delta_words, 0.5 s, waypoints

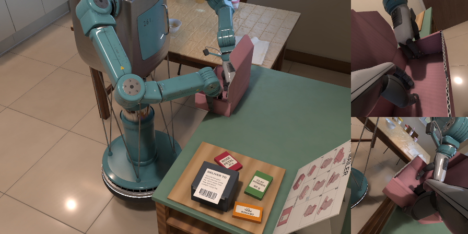R 126 956 1132, -3 100 -6, 50 7 86, 5, tips 16 41 123, 21 60 124, 4 62 123. L 196 961 1242, -4 99 10, -29 -11 95, 22, tips 16 -28 124, 21 -65 125, 5 -65 125. Base. Camera 1780, -2 66 75, 100 2 0

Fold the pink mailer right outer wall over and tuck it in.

R up 13 tipaway 4 tipright 2 open 6t500497501i500503500m500503500 L left 2 down 13 away 5 tipaway 2 open 7t500500500i501488502m500500500 B500500500
